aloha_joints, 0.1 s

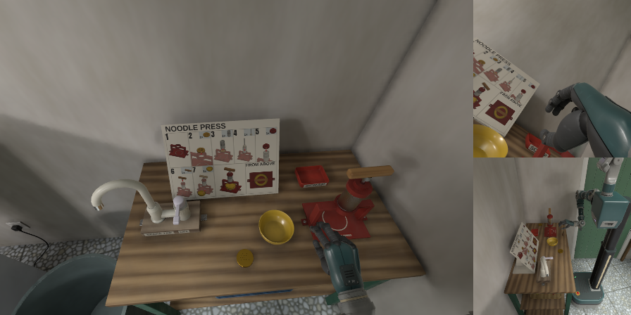R joints 36 74 -119 123 -86 -90 133, 335 -239 974, 83 6 -55, 54 6 84, 31, tips 15 24 125, 24 68 126, 6 71 126, -10 40 66, -22 39 60. Torso joints 823. Base. Camera 129 -11 1543, 66 -5 -75, -7 -100 0
[0.621, 1.296, -2.080, 2.153, -1.493, -1.566, 2.313, 0.32, 0.015, 0.024, 0.125, 0.024, 0.068, 0.126, 0.006, 0.071, 0.126, -0.010, 0.040, 0.066, -0.022, 0.039, 0.060, 0.823, 0.000, 0.000, 0.000]

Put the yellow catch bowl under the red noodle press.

[0.651, 1.188, -2.080, 2.152, -1.299, -1.463, 2.232, 0.31, 0.015, 0.024, 0.124, 0.024, 0.067, 0.126, 0.006, 0.070, 0.126, -0.010, 0.040, 0.066, -0.022, 0.039, 0.060, 0.822, 0.000, 0.000, 0.000]
